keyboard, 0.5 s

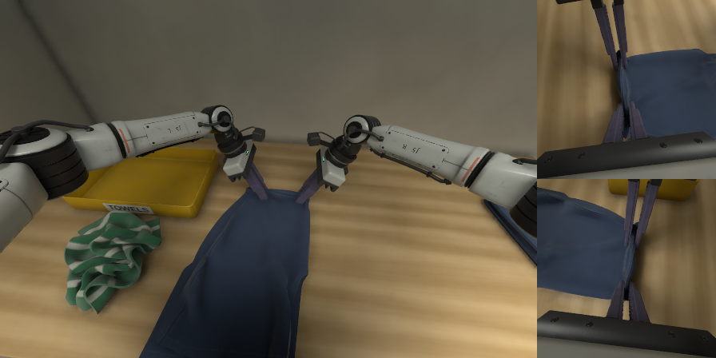R 97 481 408, -42 91 3, 13 3 99, 10. L -14 480 422, 41 91 -8, -13 -3 -99, 12. Base. Head 6 45. Camera 1314, 0 70 71, 100 0 0

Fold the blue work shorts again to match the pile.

R> a4 r48 s27 i6 l1 x5 L> a4 r48 s27 i6 l1 x5
